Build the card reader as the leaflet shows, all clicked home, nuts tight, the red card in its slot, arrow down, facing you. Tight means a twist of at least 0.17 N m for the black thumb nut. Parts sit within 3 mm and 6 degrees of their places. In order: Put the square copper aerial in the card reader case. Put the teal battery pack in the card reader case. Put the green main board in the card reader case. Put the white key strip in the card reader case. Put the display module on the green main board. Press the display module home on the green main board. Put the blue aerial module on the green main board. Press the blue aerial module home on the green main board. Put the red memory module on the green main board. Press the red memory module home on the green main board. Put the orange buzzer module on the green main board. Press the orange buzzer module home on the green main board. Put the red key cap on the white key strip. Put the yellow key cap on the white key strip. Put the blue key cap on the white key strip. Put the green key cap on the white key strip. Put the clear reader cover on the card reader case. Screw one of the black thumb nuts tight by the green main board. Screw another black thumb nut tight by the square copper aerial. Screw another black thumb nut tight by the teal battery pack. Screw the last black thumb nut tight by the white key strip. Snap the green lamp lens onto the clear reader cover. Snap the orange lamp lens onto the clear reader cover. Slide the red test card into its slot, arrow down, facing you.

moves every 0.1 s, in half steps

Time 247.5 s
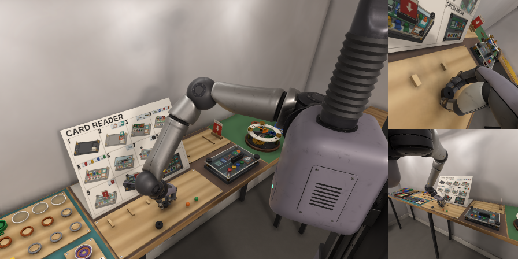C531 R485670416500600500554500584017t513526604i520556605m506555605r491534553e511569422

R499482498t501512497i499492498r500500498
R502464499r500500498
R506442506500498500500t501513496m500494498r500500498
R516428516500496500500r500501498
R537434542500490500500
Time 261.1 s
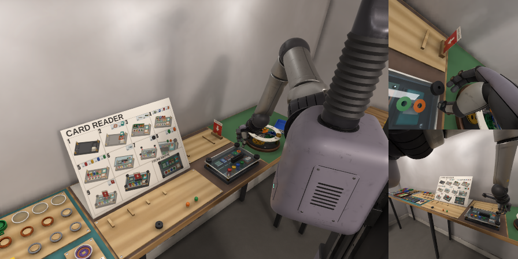C531 R563662505500600500479500598027t513519605i520559605m505559605r491534555e581548462

R438504498
R444500477i500501500r501500501
R454498463t507504500
R485498463t507506499
R518498465t502502499
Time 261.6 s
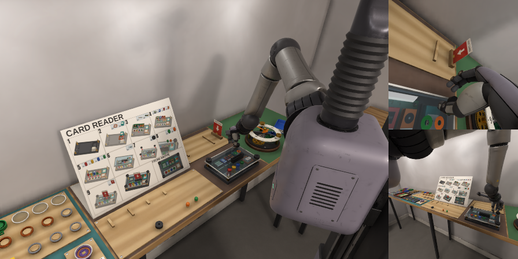C531 R553663501500600500479500598028t513519605i520560605m505560605r492534556e574548462

R546498480
R561496499t499499500
R561496518m499495499
R548494528m499492499
R515496533i498494499
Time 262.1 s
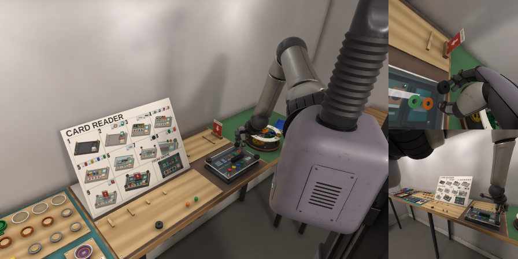C531 R562662501500600500479500598031t513519604i521564606m505561605r492534556e580547462

R481500532m500499500
R453504516i500499500m500501500
R443504500
R465504484
R493504479t506504500
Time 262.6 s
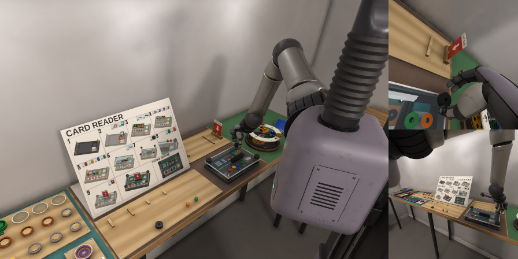C531 R557663505500600500479500598033t508514604i520559605m505559605r492534556e576549463

R509504484t506507500
Rt504506500
Rt501503500
R501498497t499500500
hold
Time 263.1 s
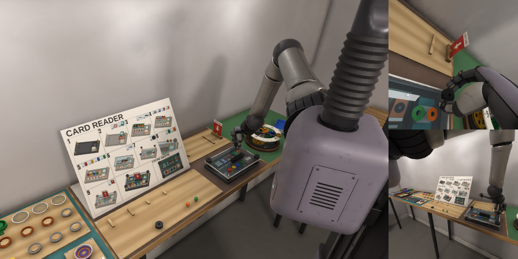C531 R559664503500600500479500598027t514520604i520559605m505560605r492534556e577549463

R497498499
R477494493t499499500
R461492484e483496499
R475492475
R508496472
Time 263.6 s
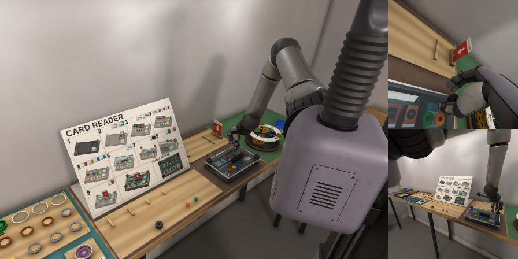C531 R554663500500600500479500598028t513519604i520559605m505560605r492534556e575548462

R541498484
R559498499
R563496517m499495499
R548494528m499492498
R515496533m500497499
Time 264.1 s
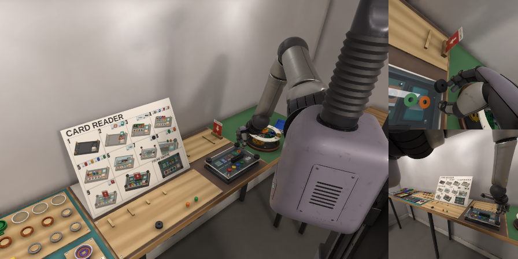C531 R564662503500600500479500598028t513519604i520560606m505559605r492534556e580547462

R481502532500500500500
R453506516m500501501
R438504498
R444498477m500501500
R454498463t507504500
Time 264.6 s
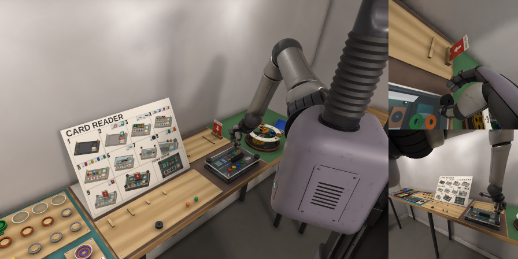C531 R555663504500600500479500598031t510515605i520559605m505560605r492534556e575548463

R483498463t507507500
R518500465t502503500
R547498482t500501500
R563496498t499499500
R563496517
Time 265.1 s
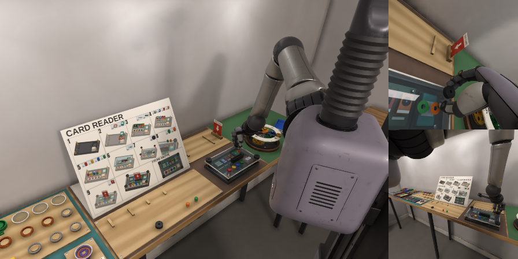C531 R560662500499600501478499598032t513519604i521563606m506564606r492534556e577547462

R547492526m499493499
R515496533
R481500532m500499500
R453506516
R442504498m500501500
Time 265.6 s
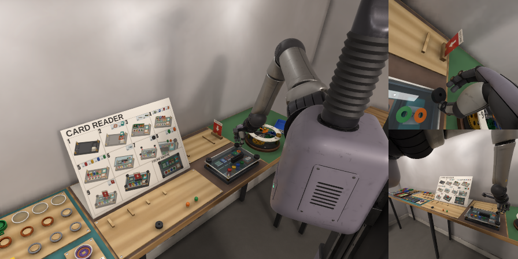C531 R561662506500600500479500598028t512519604i520559605m505559605r492534556e578548462

R465502484
R493504479t506503500
R509504484t507506500
Rt505506500
Rt502503500
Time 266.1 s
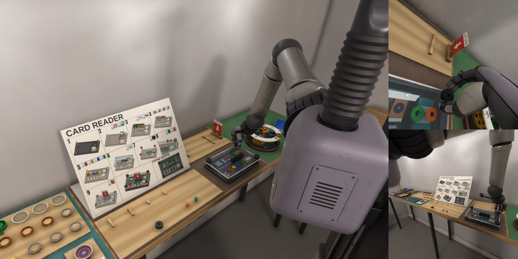C531 R559664503500600500479500598028t514519604i520559605m505560605r492534556e576549463

Rt499500500
hold
Rt498504500i500495500m500496500
Ri500494500m500495500
Rt500505500i500494500m500495500
Rt500499500i500494500m500495500
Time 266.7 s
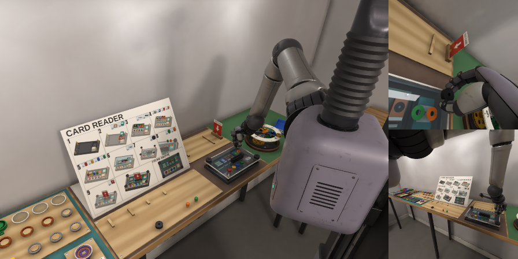C531 R559663503500600500479500598021t513521605i520554606m505555605r492534556e576549463

R500498500i500498500m500495500
Rm500495500
Rt500509498i499496499m500499499
Rt501519495i499492497m500496497r500500498
R501498497500502500500t502522494i498490497m499494497e506502500
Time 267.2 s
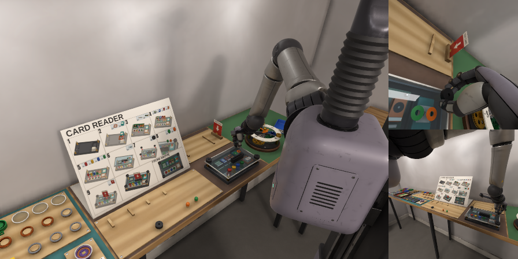C531 R559663503500600500479500598018t512522604i520552606m506553605r492534555e576548463

R499498498500516500500m499493497r500500497e494502500
R500498500500532500500i498489497m499492497
R500498500500544500500t503518494i498489496r500500498
R500498500500548500500m500493497r500500498
R499498498500550500500t503521493i498488496m500492497r500500498
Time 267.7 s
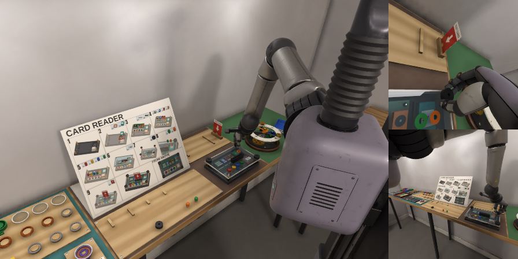C531 R559663503500600500505500600017t512523604i520552606m505552605r492534551e571548462

R499498498500550500500t503519494i499490496m500494497r500500498
R499498498500550500500t504520493m500493497r500500498
R499498498499550498500t504519494r500500498
R499498498499550498500t505519494i498491497m500493497r499501498
R499498498500550500500t505522493i497490497m500492497e449504488
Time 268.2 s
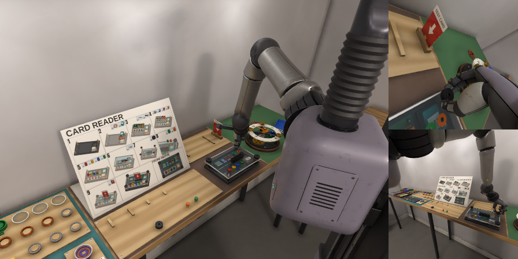C531 R559664503500600500541500591016t510523604i521551605m505552605r492534548e558549460

R499498498500550500500t506519494i497491497m500493497
R500498500500550500500t507521493i497489496m499492496r500501499
R500498500500550500500t508524492i498488496m499490496e487510498
R500498500500550500500t508526490i498487495m499489495r500501499
R501498497500550500500
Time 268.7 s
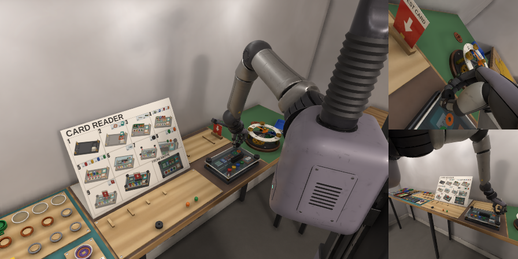C531 R558664503500600500571500570015t513523604i520550605m505553605r491536547e553551459

R503498497500550500500t504519494i498492497m500491496
R503498497500550500500t504520493i498492497m499490495
R503498497500548500500t505523492i498490497m499488495
R503498495500538500500t506525490i498489496m499487494
R503498495500528500500
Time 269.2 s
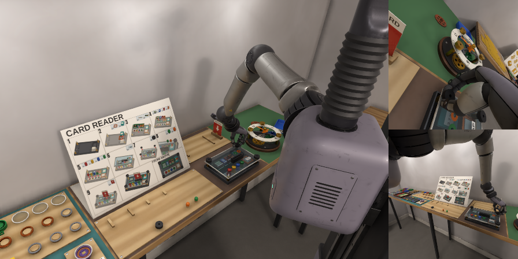C531 R559664503500600500590500544015t511524604i520549605m505554605r491536547e556554461

R503498495500520500500t507525490
R503498495500518500500m499486494
R503498495500518500500
R503498495500518500500
R503498495500518500500
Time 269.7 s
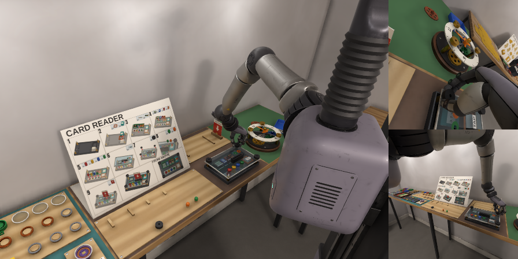C531 R559664503500600500595500530015t510524604i521549605m506554605r491536547e557556462

R503498495500516500500t509525490
R501498496500516500500
R503498495500516500500
R501498496500518500500
R503498495500520500500
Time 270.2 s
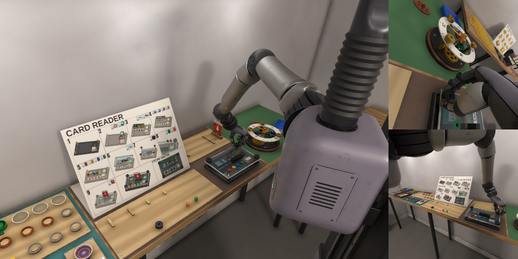C531 R559664503500600500598500518015t511524604i521549605m506554605r491536547e558557462

R503498495500528500500
R501498496500536500500t510525490m498485493
R501498496500536500500
R501498496500528500500
R500498494500522500500
